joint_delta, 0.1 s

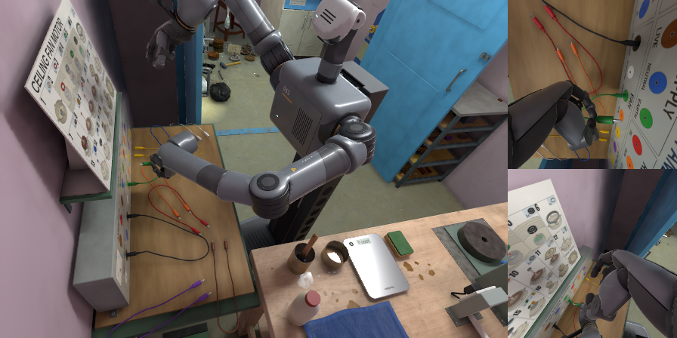R joints 135 74 -100 100 -82 104 -29, 514 -181 534, 49 19 -85, -9 -96 -26, 18, tips 18 22 108, 26 71 109, 6 44 75, -13 40 67. L joints 78 26 -84 76 -97 46 7, 557 -177 159, 44 -80 -40, 22 -33 92, 0, tips 16 -35 108, 24 -49 109, 6 -44 67, -13 -41 60. Torso joints 765. Base. Camera 672 541 951, -42 -53 -74, -87 47 16

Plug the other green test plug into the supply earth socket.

R500502500502500500500501t500500500i500500500m500500499r500500500 L460497530451568480342500t502492497i500507495m500500500r500500500 B500500500
